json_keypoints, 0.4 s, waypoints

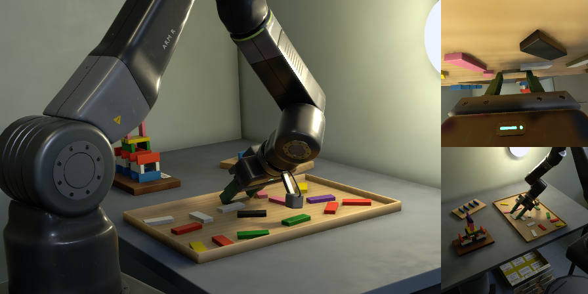R 520 187 822, 3 79 -61, -100 4 0, 51. Camera -334 -836 1194, 61 76 -20, 77 -63 -5
{"arm": {"points": [516.7, 91.8, 896.0, 556.0, 185.1, 822.3, 485.0, 188.1, 822.6]}}

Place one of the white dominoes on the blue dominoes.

{"arm": {"points": [521.9, 101.7, 925.8, 561.4, 191.1, 848.9, 496.5, 192.0, 844.2]}}
